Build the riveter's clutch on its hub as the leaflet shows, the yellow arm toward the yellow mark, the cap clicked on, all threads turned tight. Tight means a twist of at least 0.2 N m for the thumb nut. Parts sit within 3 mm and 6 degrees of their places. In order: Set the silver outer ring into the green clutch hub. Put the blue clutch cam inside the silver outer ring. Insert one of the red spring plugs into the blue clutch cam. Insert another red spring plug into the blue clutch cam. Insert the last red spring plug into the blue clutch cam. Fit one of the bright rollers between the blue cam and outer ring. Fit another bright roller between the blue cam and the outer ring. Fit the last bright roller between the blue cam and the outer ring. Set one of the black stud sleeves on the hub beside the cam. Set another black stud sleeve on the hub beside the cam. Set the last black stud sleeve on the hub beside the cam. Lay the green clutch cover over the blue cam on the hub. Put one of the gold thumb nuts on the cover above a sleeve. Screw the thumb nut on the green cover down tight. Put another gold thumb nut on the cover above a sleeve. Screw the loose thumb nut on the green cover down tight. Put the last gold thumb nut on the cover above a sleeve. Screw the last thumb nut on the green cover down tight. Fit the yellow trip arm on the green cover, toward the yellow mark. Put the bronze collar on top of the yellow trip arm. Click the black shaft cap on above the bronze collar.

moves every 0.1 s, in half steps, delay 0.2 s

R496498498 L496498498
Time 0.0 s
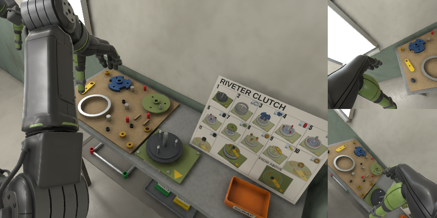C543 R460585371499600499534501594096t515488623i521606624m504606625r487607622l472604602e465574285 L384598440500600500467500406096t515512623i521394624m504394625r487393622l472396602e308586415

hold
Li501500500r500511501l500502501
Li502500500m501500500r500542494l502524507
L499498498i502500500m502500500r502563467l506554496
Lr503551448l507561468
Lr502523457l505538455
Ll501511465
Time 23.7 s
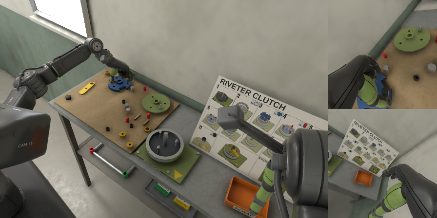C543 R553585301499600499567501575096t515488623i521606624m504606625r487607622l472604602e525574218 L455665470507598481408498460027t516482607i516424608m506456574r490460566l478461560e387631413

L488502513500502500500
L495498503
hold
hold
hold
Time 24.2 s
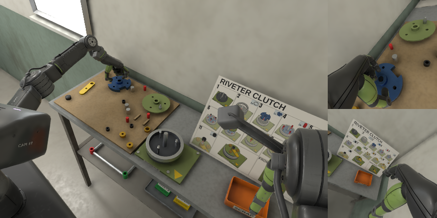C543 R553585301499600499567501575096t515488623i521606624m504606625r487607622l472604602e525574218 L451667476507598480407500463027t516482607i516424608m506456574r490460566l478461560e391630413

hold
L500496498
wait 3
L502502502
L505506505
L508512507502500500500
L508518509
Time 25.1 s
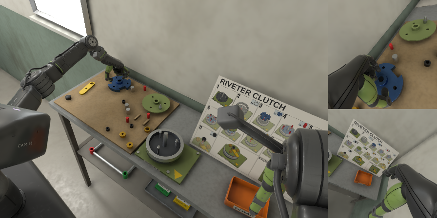C543 R553585301499600499567501575096t515488623i521606624m504606625r487607622l472604602e525574218 L451667476507598480407500463027t516482607i516424608m506456574r490460566l478461560e392630413

L505520505
L500518502
L498512500
L500504500
hold
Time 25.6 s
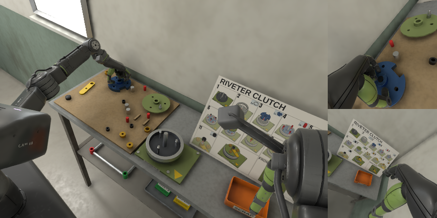C543 R553585301499600499567501575096t515488623i521606624m504606625r487607622l472604602e525574218 L453673478508598481407500463027t516482607i516424608m506456574r490460566l478461560e396632413

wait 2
Lt500495500i500505500
L498498498
Li501505500
Lt501498500i501505500
Li501505500
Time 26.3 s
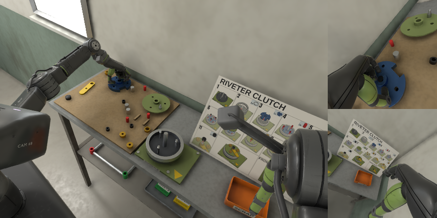C543 R553585301499600499567501575096t515488623i521606624m504606625r487607622l472604602e525574218 L453673478507598481407500463021t516478606i517429608m506456574r490460566l478461560e396631413

Li499500500
Lt499501500i500502499m500500499
Lt500498499i501505498m500500497r500500497l501500498
Lt500495498i501507497
Lm500500497r500500497l501500497
Lt500494498i501509497m500500497r500500497
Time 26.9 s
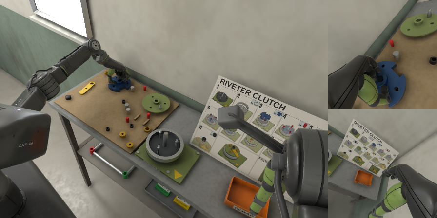C543 R553585301499600499567501575096t515488623i521606624m504606625r487607622l472604602e525574218 L453673478507598481407500463017t517476606i517432607m506456572r490460564l479461558e396632413

Lt500494499m500500497r500500497l501500498
L498496498500498500500m500500497r500500497l500500498
L498496498500486500500m500500497r500500497l500500498
L498498498500476500500m500500497l500500498e454506495
L498498498502474498500m500500497r500499497l500499498
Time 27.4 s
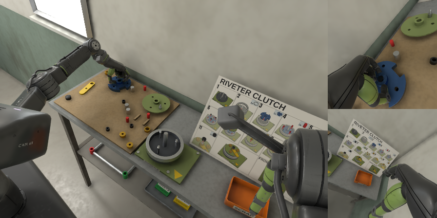C543 R553585301499600499567501575096t515488623i521606624m504606625r487607622l472604602e525574218 L453673478508598481409499459016t516475606i517432607m506456567r490460560l479461555e393632413

L498498498502476498500
L498498498m500499498l500499498
hold
L498498498500498500500t502495498m500499498r499499499l500499499
hold
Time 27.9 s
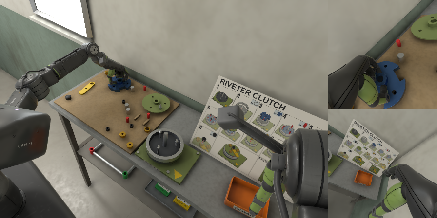C543 R553585301499600499567501575096t515488623i521606624m504606625r487607622l472604602e525574218 L453673478511598483416500446016t516475606i517433607m506455564r490459557l478459552e386633412

hold
Lt502493497i502510496m500500501r500498500
L498498498500498500500t503487495i503516493r500499500
Lt503484493i504518491r500499500
L498496498500500500500t503482493i503520491
L499494496m500500499
L500490498
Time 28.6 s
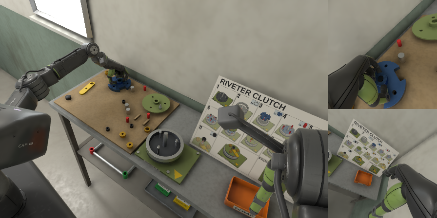C543 R553585301499600499567501575096t515488623i521606624m504606625r487607622l472604602e525574218 L453673478511598483417500444016t517475606i519433608m506455563r490457556l478458551e386633412

L500486498t503482492
L500482498
L500476498
L502470498
L502466498
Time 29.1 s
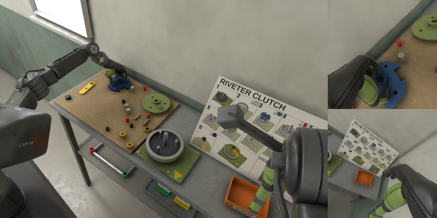C543 R553585301499600499567501575096t515488623i521606624m504606625r487607622l472604602e525575218 L452672478511598483417499445016t517475608i517434609m506455562r490457556l478458551e386632412

L501464496
L502448498
L503440495500502500500
L512440479500504500500
L522448459500506500500
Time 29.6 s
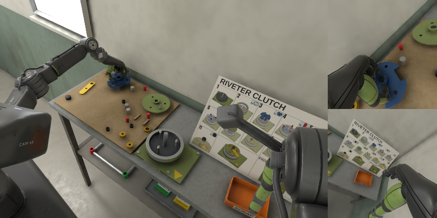C543 R553584301499600499567501575096t515488623i521606624m504606625r487607622l472604602e525575218 L453664478511598483417500445016t517475608i517434609m506455562r490457556l478458551e386629413

L536456437
L546468419500504500500e477496497
L551476412500506500500e483496497
L553474409500506498500e492494500
L553474409500506500500e500494500
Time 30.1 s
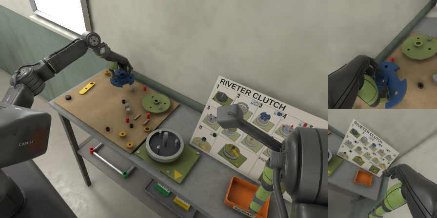C543 R553584301499600499567501575096t515488623i521606624m504606625r487607622l472604602e525574218 L463654461510598483414500449016t517475608i517434609m506455562r490457556l478458551e381627412

L553474409500506500500e506496501
L553474409498506500500e517500503
L553474409498506500500e521494504
L553472411500506498500e527492504
L553474411500508500500e536494505
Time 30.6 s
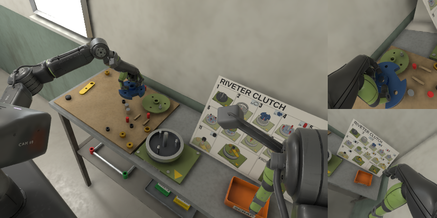C543 R553585301499600499567501575096t515488623i521606624m504606625r487607622l472604602e525575218 L478650436509598481411499454016t517475608i517434609m506455562r490457556l478458551e383626413

L553476409498508500500e538494504
L551476410498506500500e542490504
L551474410500506500500e547490502
L553472411500506500500e556484503
L553476409500506500500e561482499
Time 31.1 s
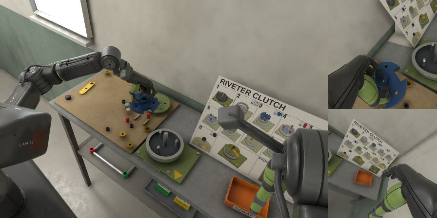C543 R553584301499600499567501575096t515488623i521606624m504606625r487607622l472604602e525574218 L491646414508598480409499459016t517475608i517434609m506455562r490457556l478458551e395624414

L549476412500506500500
L546472419500506498500
L540480426500506500500
L534480438500506500500
L528482449
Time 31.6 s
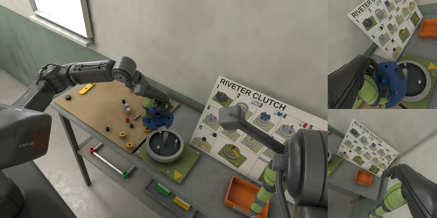C543 R553585301499600499567501575096t515488623i521606624m504606625r487607622l472604602e525575218 L506642390507598480406499465016t517475608i517434609m506455562r490457556l478458551e412621412

L517494466500502498500
L508504478
L502504491500502500500
L498498498
L496494501
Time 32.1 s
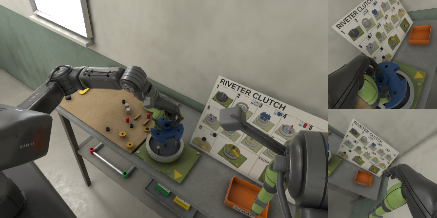C543 R553585301499600499567501575096t515488623i521606624m504606625r487607622l472604602e525574218 L512642380506598480406499467016t517475608i517434609m506455562r490457556l478458551e419621410

hold
hold
hold
hold
L494490501
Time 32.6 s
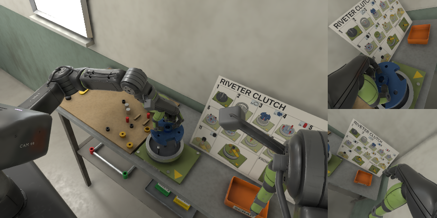C543 R553585301499600499567501575096t515488623i521606624m504606625r487607622l472604602e525574218 L512643380506598480405499468016t517475608i517434609m506455562r490457556l478458551e419621410

hold
hold
hold
L496490499500498500500
L496490499500496500500
